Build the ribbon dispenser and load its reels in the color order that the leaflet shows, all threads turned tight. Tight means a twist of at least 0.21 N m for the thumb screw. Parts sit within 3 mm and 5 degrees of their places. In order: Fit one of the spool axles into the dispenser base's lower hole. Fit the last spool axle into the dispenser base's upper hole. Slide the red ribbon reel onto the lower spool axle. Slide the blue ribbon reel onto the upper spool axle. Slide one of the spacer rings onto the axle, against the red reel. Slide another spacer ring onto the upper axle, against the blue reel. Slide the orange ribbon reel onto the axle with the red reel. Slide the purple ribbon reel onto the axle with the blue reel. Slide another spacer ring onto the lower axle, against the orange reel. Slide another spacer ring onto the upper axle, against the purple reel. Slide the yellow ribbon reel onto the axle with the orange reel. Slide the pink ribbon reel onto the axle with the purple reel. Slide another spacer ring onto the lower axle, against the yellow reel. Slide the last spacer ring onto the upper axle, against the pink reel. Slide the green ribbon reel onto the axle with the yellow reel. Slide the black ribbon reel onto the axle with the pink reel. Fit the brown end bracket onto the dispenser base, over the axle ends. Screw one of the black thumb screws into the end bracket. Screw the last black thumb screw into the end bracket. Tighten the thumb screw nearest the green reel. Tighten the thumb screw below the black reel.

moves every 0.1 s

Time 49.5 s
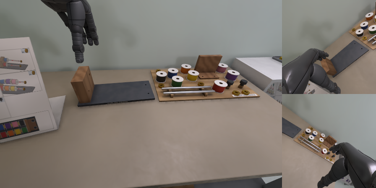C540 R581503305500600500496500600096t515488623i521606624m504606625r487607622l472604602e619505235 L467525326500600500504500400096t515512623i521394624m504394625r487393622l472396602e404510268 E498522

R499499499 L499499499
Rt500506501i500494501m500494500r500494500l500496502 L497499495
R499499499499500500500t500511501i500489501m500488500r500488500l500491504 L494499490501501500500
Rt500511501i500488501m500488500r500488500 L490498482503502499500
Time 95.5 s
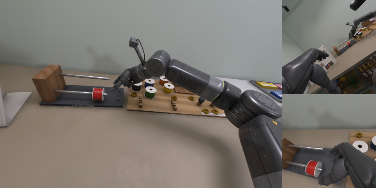C536 R482571362430568479496526596060t515495624i515599626m506543573r490540564l479540556e586549312 L419525205502587550497550413096t515512623i521394624m504394625r487393622l472396602e388566144 E476520

R519494515501501480500r500500502e485479503
R517496513502501480500l500500502e483478503
R517497513502502480500
R517498514501502480500
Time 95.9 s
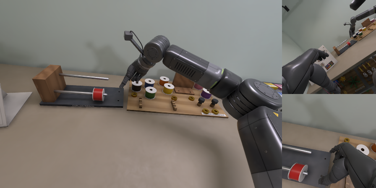C536 R490571368451585481505525597061t515495624i515599626m506543574r490540566l478540559e580541313 L419526206502587550497550413096t515512623i521394624m504394625r487393622l472396602e389566144 E476520

R517498514501502480500
R517499514502501480500
R516499514502501480500l501499500
R516500515502502480500
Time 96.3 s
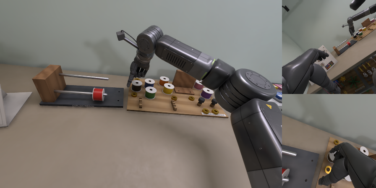C536 R498571374477596483513521597061t515495624i515599626m506543574r490540566l478539559e571535314 L419526206502587550497550413096t515512623i521394624m504394625r487393622l472396602e389566144 E476520

R516499514502502480500
R516500514501502480500
R516500514501501480500
R516501515502501480500
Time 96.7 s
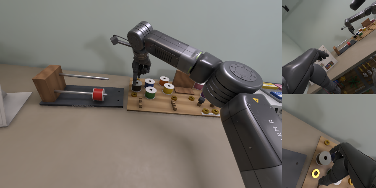C536 R505571380501599484520515597061t515495624i515599626m506543574r490540566l479539559e560532315 L419526206502587550497550413096t515512623i521394624m504394625r487393622l472396602e389566144 E476520

R517502515502501480500e472494498
R517502514502502480500e471497498
R517501515502502481500
R518503516501501482500
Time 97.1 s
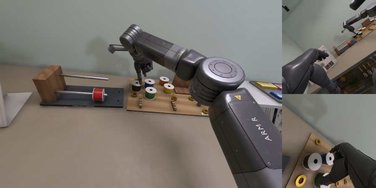C536 R513573387531594486526506596061t515495624i515599626m506543574r490540566l479539559e548531314 L419526206502587550497550413096t515512623i521394624m504394625r487393622l472396602e389566144 E476520

R520503517501501484500
R521502516501501488500
R519502515501501493500
R513500509501500497500
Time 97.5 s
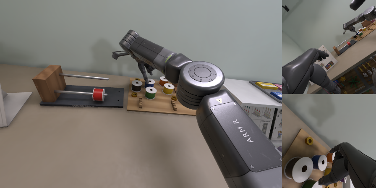C536 R522574394547587486528501596061t515495624i515599626m506543574r490540566l479539559e540535314 L419526206502587550497550413096t515512623i521394624m504394625r487393622l472396602e389566144 E476520

hold
R502499500
hold
hold
hold
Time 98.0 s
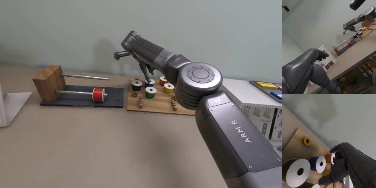C536 R523574395548587487527500596061t515495624i515599626m506543574r490540566l479539559e540536314 L419526206502587550497550413096t515512623i521394624m504394625r487393622l472396602e389566144 E476520

hold
R501505498t500506500i500495500
R501511497t500511500i500490500
R501515497t500512500i500490500
R501513497t500511500i500491500
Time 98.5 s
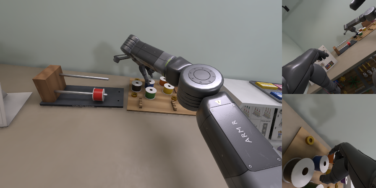C536 R523578394548587487527500596046t515505624i515589626m506543574r490540566l479539559e542537315 L419526206502587550497550413096t515512623i521394624m504394625r487393622l472396602e389566144 E476520

R500510498t500511500i500490500
R500507498500501500500t500510500i500491500
R501504499t500503500i500492500
R501502499t500498500i500498500
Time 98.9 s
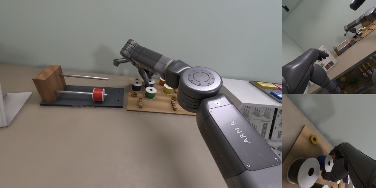C536 R523581394548587486528500596032t515514625i515581626m506543574r490540566l479539559e543539315 L419526206502587550497550413096t515512623i521394624m504394625r487393622l472396602e389566144 E476520

Rt501503499i501494499m500500499r500500499
R501498499t501510499i501491499m500500497r500500497l500500498
R501490499t501512499i501491499l501500497
R501482499t501514499i501488499m500500497r500500497
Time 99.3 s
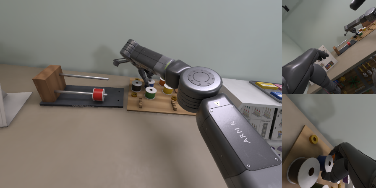C536 R523580394548587486528500596032t515514624i515579626m506543571r490540564l479539557e543538315 L419526206502587550497550413096t515512623i521394624m504394625r487393622l472396602e389566144 E476520

R499475498499500503500i501488498m500500497r500500497l501501497
R496472496499500507500m500500497r500500497
R494474494498501511500t500512498i501487498m500500497r500500497l500500498
R493481493497501515500m500500497r500500497l500500498e507486497
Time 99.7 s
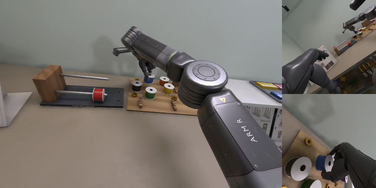C536 R520571392540590485528504596031t515515624i515579625m506543568r491540560l479540554e542534314 L419526206502587550497550413096t515512623i521394624m504394625r487393622l472396602e389566144 E476520

R493486493497501518500
R493489493497502519500m500500497r499501498l500501498
R493490493497502519500
R493490493497501519500
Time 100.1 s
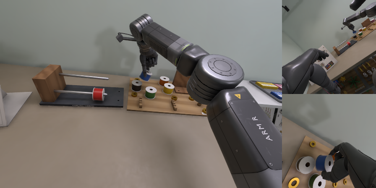C536 R516566389516597480528515595031t515515624i515579625m507543564r490540558l479540552e549530313 L419525205502587550497550413096t515512623i521394624m504394625r487393622l472396602e389566144 E476520

R493491493497501519500m500501499r500501499l500501499
R492492493497502519500
R491494492496502519500
R491495492496501519500t501512499m500501499r500501499l500501499
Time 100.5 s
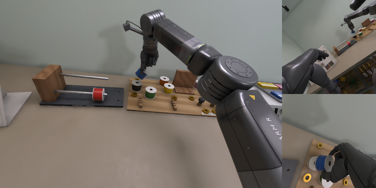C536 R511563386489596476524526593032t515515624i515579625m507544563r490541557l478541551e557530314 L419525205502587550497550413096t515512623i521394624m504394625r487393622l472396602e389566144 E476520

R491497492497501519500
R491498492497502519500
R491500492496502519500r499502499
R491500492497501519500e522510500
